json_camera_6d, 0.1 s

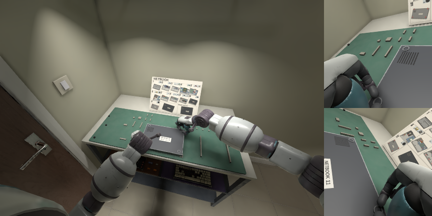R 144 168 863, -6 76 65, -58 -56 59, 4, tips 24 40 133, 27 73 135, 9 56 78. L -135 242 778, 7 70 71, 60 54 -59, 4, tips 24 -41 133, 27 -74 135, 8 -56 78. Base. Head 13 41. Camera 722, 0 -76 -65
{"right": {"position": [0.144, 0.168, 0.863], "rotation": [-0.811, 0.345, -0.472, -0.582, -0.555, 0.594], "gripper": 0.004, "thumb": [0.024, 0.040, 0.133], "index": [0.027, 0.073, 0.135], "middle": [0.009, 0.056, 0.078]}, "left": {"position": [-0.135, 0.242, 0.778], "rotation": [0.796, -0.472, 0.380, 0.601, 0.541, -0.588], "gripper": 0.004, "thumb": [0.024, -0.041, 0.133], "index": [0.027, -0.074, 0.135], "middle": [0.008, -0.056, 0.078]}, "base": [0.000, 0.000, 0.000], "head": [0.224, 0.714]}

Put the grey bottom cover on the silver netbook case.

{"right": {"position": [0.144, 0.168, 0.863], "rotation": [-0.812, 0.346, -0.471, -0.582, -0.555, 0.595], "gripper": 0.003, "thumb": [0.024, 0.040, 0.133], "index": [0.027, 0.073, 0.135], "middle": [0.009, 0.056, 0.078]}, "left": {"position": [-0.134, 0.243, 0.778], "rotation": [0.796, -0.471, 0.380, 0.601, 0.541, -0.588], "gripper": 0.003, "thumb": [0.024, -0.041, 0.132], "index": [0.027, -0.074, 0.135], "middle": [0.008, -0.056, 0.078]}, "base": [0.000, 0.000, 0.000], "head": [0.223, 0.714]}
